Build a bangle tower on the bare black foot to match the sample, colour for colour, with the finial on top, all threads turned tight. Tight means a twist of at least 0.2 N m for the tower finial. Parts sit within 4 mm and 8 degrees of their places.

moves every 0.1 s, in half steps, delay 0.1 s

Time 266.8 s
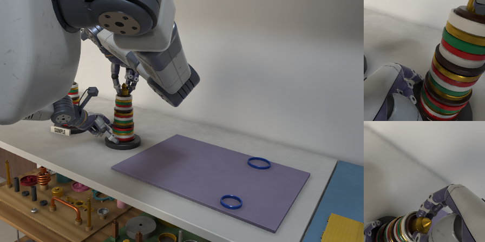C518 R455569526500600501562499578020t515529624i524564625m506564625r490543556l478542551e496543449 L448611525570570511513502401053t522499625i519406626m506456573r490460565l479460559e351562448

Rt501510498
R502504504498498500500t500504499i500498500m500497499
R502504504498496500500t500499500i500501500m500501500
R502504504498480500500t500498500i500503500m500503500
R500504502498458500500t500497500i500504500m500504500
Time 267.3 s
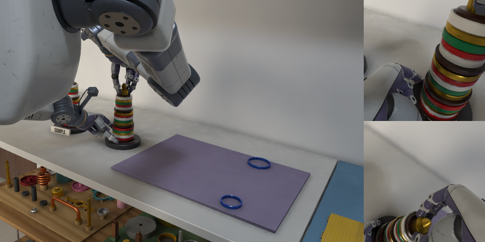C518 R455569526500600500561500579022t515528624i524565625m506566625r490543556l478542551e496543449 L448611525570570511513501401053t522499625i519406626m506456573r490460565l479460559e351562448

R502504504498428500500e564496480
R502504504500406500500t500498500i500501500m500502500r500499501l500499501
R502504504500392502500i500501500m500501500r500500503l500498504
R500504502500388502500t500499500i500501500r500499504l500499503
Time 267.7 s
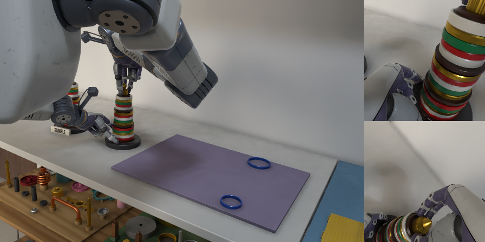C518 R455570526501600500505500600028t515525624i524568625m506569625r490543557l478540553e510542444 L448611525570570511513501401053t522498625i519406626m506456573r490460565l479460559e352562448

R502502504500390502500t500499500m500501500r500499503
R501502506500392502500r500499502l500500502
R501502506500392502500m501502500r500500502
R501502506500392502500m500501500r500500502
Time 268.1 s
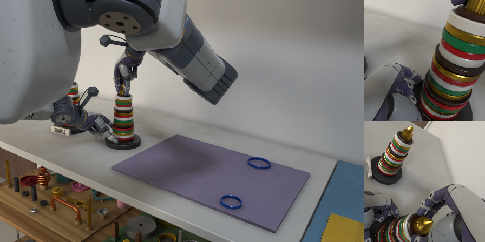C518 R455570526501600500437501578030t515524624i524569625m506570625r490542561l478540556e518537443 L448611525570570511513501401053t522498625i519406626m506456573r490460565l479460559e352562448

R501502506500390502500r500500502l501500502
R499502508498390502500r500500502
R499502508498392502500i500501500
R499502506500398502500r500499501l500500501
